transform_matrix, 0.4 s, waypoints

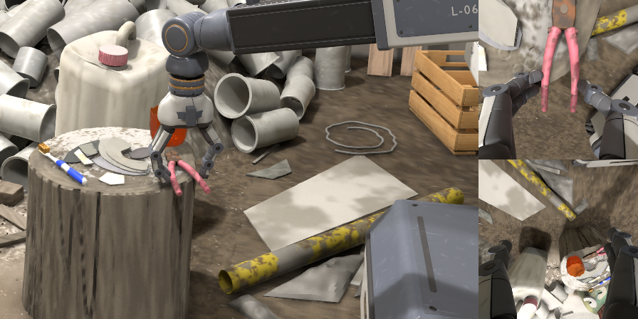R 460 -314 533, 0 0 -100, 0 100 0, 126, tips 0 -75 146, 12 74 147, -12 74 147. L 614 -86 320, 1 -2 -100, -91 -41 0, 49, tips 0 35 145, 12 -28 147, -12 -35 146. Camera 393 1152 890, 9 -91 -40, -99 -12 5
right matrix: -1.000 0.000 -0.002 0.460 0.000 1.000 0.001 -0.314 0.002 0.001 -1.000 0.533; gripper: 0.126; thumb: 0.000 -0.075 0.146; index: 0.012 0.074 0.147; middle: -0.012 0.074 0.147
left matrix: 0.410 -0.912 0.008 0.614 -0.912 -0.410 -0.015 -0.086 0.017 -0.001 -1.000 0.320; gripper: 0.049; thumb: 0.000 0.035 0.145; index: 0.012 -0.028 0.147; middle: -0.012 -0.035 0.146

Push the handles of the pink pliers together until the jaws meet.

right matrix: -1.000 0.000 -0.001 0.460 0.000 1.000 0.000 -0.314 0.001 0.000 -1.000 0.533
left matrix: 0.409 -0.912 0.007 0.615 -0.912 -0.409 -0.015 -0.086 0.016 0.000 -1.000 0.320; gripper: 0.062; thumb: 0.000 0.040 0.145; index: 0.012 -0.037 0.147; middle: -0.012 -0.041 0.146
